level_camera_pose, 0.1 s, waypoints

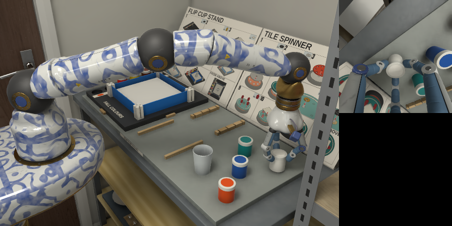R 283 575 778, -1 100 0, -85 -1 52, 37, tips 0 -26 146, 23 13 146, -23 13 146. Base. Camera 644, -1 49 87, 100 3 0
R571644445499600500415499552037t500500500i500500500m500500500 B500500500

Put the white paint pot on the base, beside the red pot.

R570632445499600500415500552022t500512495i483491492m516491493
